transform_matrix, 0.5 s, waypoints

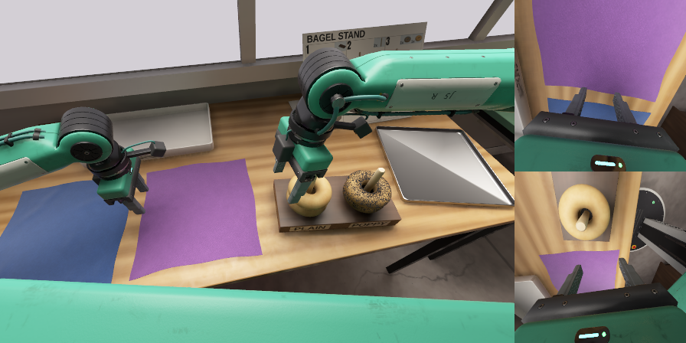R 384 -44 170, -10 17 -98, -94 -35 4, 70. L 386 296 74, 0 0 -100, -98 -21 0, 52. Base. Camera 129 4 538, 60 3 -80, 4 -100 0
right matrix: 0.333 -0.938 -0.099 0.384 -0.923 -0.345 0.168 -0.044 -0.191 0.036 -0.981 0.170; gripper: 0.070
left matrix: 0.206 -0.979 0.001 0.386 -0.979 -0.206 -0.004 0.296 0.004 0.000 -1.000 0.074; gripper: 0.052
base: 0.000 0.000 0.000

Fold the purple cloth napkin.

right matrix: 0.218 -0.976 -0.011 0.430 -0.976 -0.219 0.025 0.056 -0.027 0.005 -1.000 0.100; gripper: 0.062
left matrix: 0.206 -0.979 0.001 0.386 -0.979 -0.206 -0.005 0.297 0.005 0.000 -1.000 0.073
